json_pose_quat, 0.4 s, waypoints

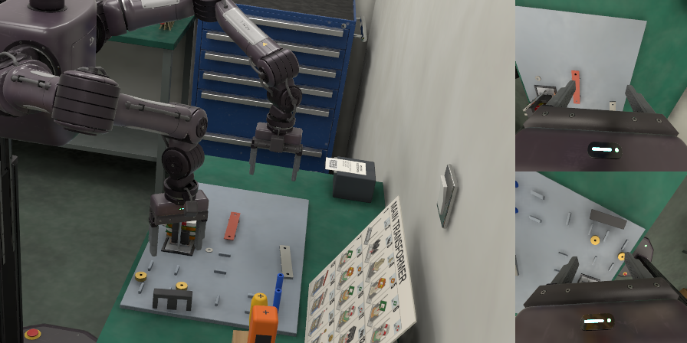R 402 -195 118, 0 1 -100, -87 -50 0, 87. L 571 156 146, 0 0 -100, 100 1 0, 95. Base. Camera 618 -1462 975, -5 89 -46, 99 11 12
{"right": {"position": [0.402, -0.195, 0.118], "rotation": [0.002, -0.865, 0.502, 0.003], "gripper": 0.087}, "left": {"position": [0.571, 0.156, 0.146], "rotation": [0.001, -0.704, -0.710, 0.000], "gripper": 0.095}, "base": [0.000, 0.000, 0.000]}

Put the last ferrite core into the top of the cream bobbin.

{"right": {"position": [0.413, -0.264, 0.088], "rotation": [0.001, -0.763, 0.646, -0.001]}, "left": {"position": [0.571, 0.155, 0.147]}}
